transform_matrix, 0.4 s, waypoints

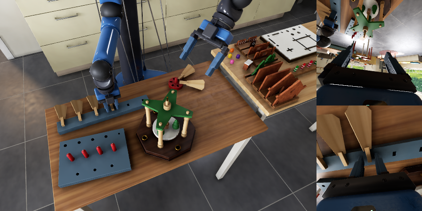R 300 -480 764, 0 0 -100, 45 89 0, 33. L 592 -310 1075, -6 -69 -72, 100 -9 0, 94. Base. Camera 836 -761 1512, -41 45 -79, 75 66 -1
right matrix: -0.895 0.446 -0.005 0.300 0.446 0.895 0.002 -0.480 0.005 0.000 -1.000 0.764; gripper: 0.033
left matrix: 0.061 0.996 -0.062 0.592 0.720 -0.086 -0.688 -0.310 -0.691 -0.003 -0.723 1.075; gripper: 0.094
base: 0.000 0.000 0.000

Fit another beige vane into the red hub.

right matrix: -0.897 0.442 -0.003 0.300 0.442 0.897 0.000 -0.480 0.003 -0.001 -1.000 0.760
left matrix: 0.061 0.996 -0.062 0.592 0.720 -0.086 -0.689 -0.310 -0.691 -0.003 -0.723 1.075
